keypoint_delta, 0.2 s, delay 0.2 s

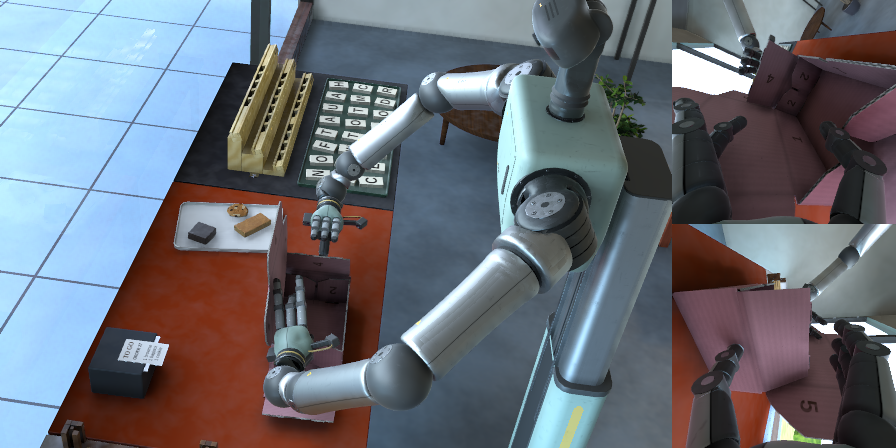R 65 1220 1484, -7 9 -99, 0 -100 -9, 106, tips 0 -59 149, 23 65 149, 0 64 149, -23 65 149. L 25 1229 1278, 12 19 97, 34 91 -22, 85, tips 0 52 145, 23 -97 134, 0 -51 146, -23 -103 129. Base. Camera 1344, 5 60 80, 100 -8 0

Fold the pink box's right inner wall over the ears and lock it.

R499513496500488500498518499t500509500i500495500m500494500r500495500 L499515497508516498495475502t500522494i500496496m500500500r500498498 B500500500
